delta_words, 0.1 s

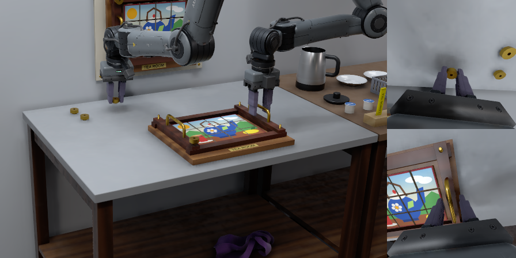R 218 643 1795, 0 100 0, 87 0 49, 38. L -223 668 1929, -7 98 19, -94 0 -34, 24. Base. Camera 707, 1 37 93, 100 -3 0

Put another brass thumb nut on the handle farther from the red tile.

R right 1 up 34 near 1 tipaway 0 L right 32 up 50 near 3 tipaway 0 close 24 B500500500
